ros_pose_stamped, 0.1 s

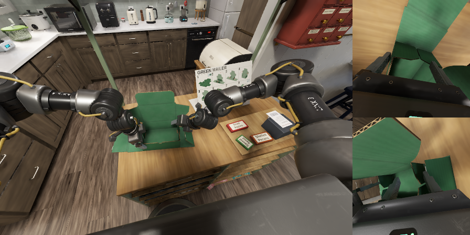R 525 -105 939, 53 39 -75, -7 -87 -50, 61. L 497 93 916, 22 -17 -96, 98 8 20, 103. Base. Head -11 49. Camera 147 -13 1450, 64 -13 -76, -20 -98 0
right_pose: {position: {x: 0.5246, y: -0.1051, z: 0.9390}, orientation: {x: -0.930, y: 0.105, z: -0.260, w: 0.237}}
right_gripper: {position: 0.0609}
left_pose: {position: {x: 0.4974, y: 0.0931, z: 0.9165}, orientation: {x: 0.677, y: 0.723, z: 0.010, w: 0.140}}
left_gripper: {position: 0.1032}
base: {forward: 0.0000, left: 0.0000, turn_left: 0.000}
head: {pan: -0.199, tilt: 0.849}

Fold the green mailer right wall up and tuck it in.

right_pose: {position: {x: 0.5058, y: -0.1455, z: 0.9207}, orientation: {x: -0.953, y: 0.089, z: -0.232, w: 0.172}}
right_gripper: {position: 0.0603}
left_pose: {position: {x: 0.4967, y: 0.0954, z: 0.9071}, orientation: {x: 0.675, y: 0.728, z: 0.003, w: 0.121}}
left_gripper: {position: 0.1027}
head: {pan: -0.198, tilt: 0.849}
